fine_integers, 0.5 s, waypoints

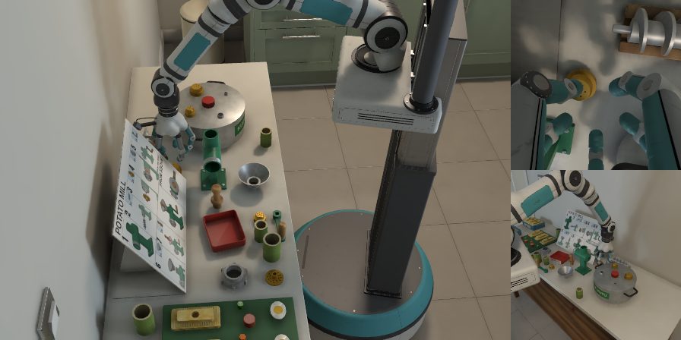R 644 166 66, -3 8 -100, -48 -88 -6, 57, tips 0 -36 146, 35 -11 147, 22 29 146, -21 30 147, -35 -11 146. Base. Camera 154 1493 1380, 12 -70 -71, -98 -18 1
64372,16641,6637,-29754,7532,807,5692,0,-3616,14627,3465,-1118,14685,2164,2938,14647,-2148,2979,14684,-3494,-1101,14649,0,0,0

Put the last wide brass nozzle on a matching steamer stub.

64342,16543,5523,-29737,7526,761,5779,0,-3647,14699,3441,-1119,14650,2203,2942,14626,-2039,3080,14695,-3534,-1073,14633,-25,69,3
